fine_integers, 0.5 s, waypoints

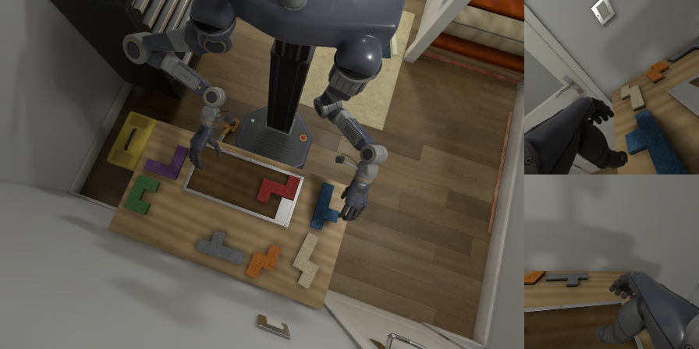R 411 -155 973, 45 36 -81, 85 -46 27, 68, tips 15 5 124, 21 88 126, 4 88 125, -12 88 122, -28 89 109. L 400 381 935, 32 -2 -95, -94 -10 -31, 67, tips 15 -6 125, 21 -88 126, 4 -88 125, -12 -89 122, -27 -91 109. Base. Camera 584 113 1956, -19 -6 -98, -34 94 1
41081,-15528,97254,-24626,-16039,-9362,6814,1478,511,12442,2104,8822,12575,435,8826,12548,-1244,8847,12169,-2753,8948,10912,39966,38150,93460,-21600,19601,-3752,6731,1536,-595,12481,2097,-8814,12569,410,-8837,12534,-1239,-8893,12162,-2746,-9065,10872,0,0,0

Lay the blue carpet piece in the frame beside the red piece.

41319,-35406,97118,-28585,-13116,-9909,6831,1483,542,12440,2100,8791,12574,438,8794,12551,-1240,8850,12163,-2769,9082,10903,39532,36137,91577,-27092,13141,-4640,6760,1548,-564,12481,2093,-8818,12566,411,-8820,12532,-1242,-8876,12162,-2743,-9069,10896,7,3,-1
